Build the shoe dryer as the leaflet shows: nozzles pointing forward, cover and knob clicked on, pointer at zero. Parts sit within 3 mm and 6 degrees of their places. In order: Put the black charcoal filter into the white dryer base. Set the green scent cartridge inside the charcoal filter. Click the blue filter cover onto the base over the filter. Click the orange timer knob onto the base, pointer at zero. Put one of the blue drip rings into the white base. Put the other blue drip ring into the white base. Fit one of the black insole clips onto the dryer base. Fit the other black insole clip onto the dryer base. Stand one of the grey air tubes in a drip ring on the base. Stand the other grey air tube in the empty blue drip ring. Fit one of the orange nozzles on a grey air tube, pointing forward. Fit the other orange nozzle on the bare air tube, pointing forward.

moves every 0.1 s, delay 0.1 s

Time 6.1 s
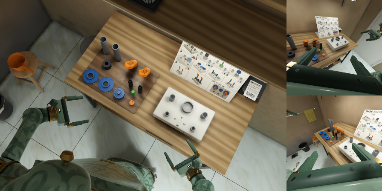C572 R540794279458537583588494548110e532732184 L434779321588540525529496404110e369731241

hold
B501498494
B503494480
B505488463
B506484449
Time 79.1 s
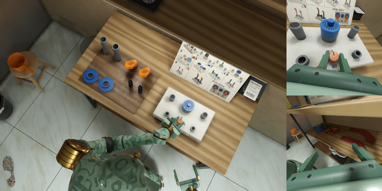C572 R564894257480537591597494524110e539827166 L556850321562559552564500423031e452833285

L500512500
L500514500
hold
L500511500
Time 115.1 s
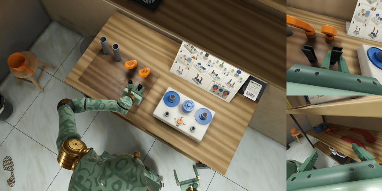C572 R564894257480537591597494524110e539827166 L499847372545557569583500445021e403804330

L534474477500499500500
L539474475
L541475474
L542478474500499499500
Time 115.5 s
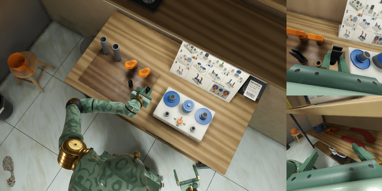C572 R564894257480537591597494524110e539827166 L512836363545557569584500445021e415807331

L542480474
L543482473
L543484473
L544486472500499500500
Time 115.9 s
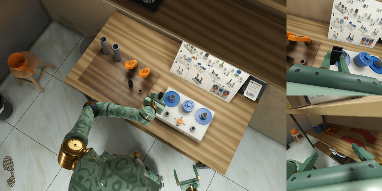C572 R564894257480537591597494524110e539827166 L530827352544557569584500446021e436811328

L543489470
L543493468
L542496467
L540500465500499499500
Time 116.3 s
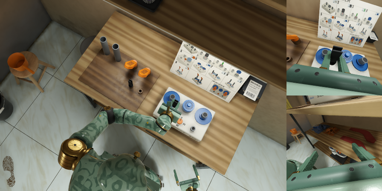C572 R564894257480537591597494524110e539827166 L549823339543557570585500447021e458812320

L538505463e539491476
L536509462e535489476
L532514463e530492474
L525518467500500500500e524495474
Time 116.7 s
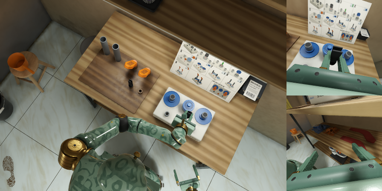C572 R564894257480537591597494524110e539827166 L566824323543557570586500448021e475809309

L518518474
L510516484
L504513492
L501508497
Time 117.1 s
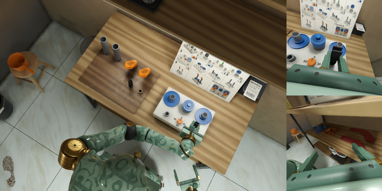C572 R564894257480537591597494524110e539827166 L574831312542557571586500449021e483807299

hold
hold
L500500500
hold
hold
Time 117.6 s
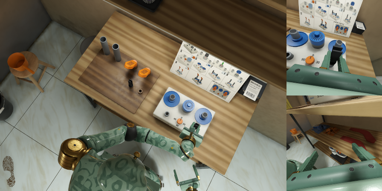C572 R564894257480537591597494524110e539827166 L574833311543557570586500448021e483807299

L500501500
L500503500
L500504500
L500505500
L499505500
